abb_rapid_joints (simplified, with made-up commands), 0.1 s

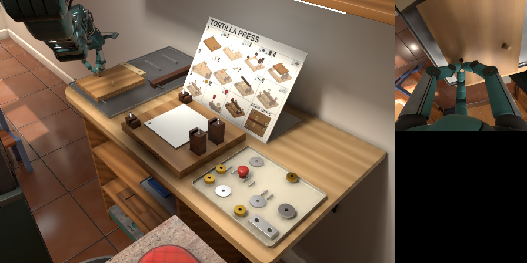R joints -67 45 51 -16 -59 -156, 353 538 74, -1 -2 -100, -69 -73 2, 4, tips 0 -10 152, 11 6 152, -8 5 152. Torso joints 759. Base. Camera -37 -721 723, 45 65 -61, 82 -57 -1
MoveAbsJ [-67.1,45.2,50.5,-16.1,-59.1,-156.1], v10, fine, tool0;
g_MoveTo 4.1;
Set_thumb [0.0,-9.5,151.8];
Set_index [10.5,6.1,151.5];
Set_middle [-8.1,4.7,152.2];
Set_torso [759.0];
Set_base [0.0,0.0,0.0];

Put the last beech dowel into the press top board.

MoveAbsJ [-66.6,46.0,47.9,-16.1,-57.8,-156.3], v150, fine, tool0;
g_MoveTo 0.0;
Set_thumb [1.0,3.5,144.7];
Set_index [-7.3,-4.3,140.3];
Set_middle [11.0,-3.3,141.0];
Set_base [-0.1,0.0,0.0];
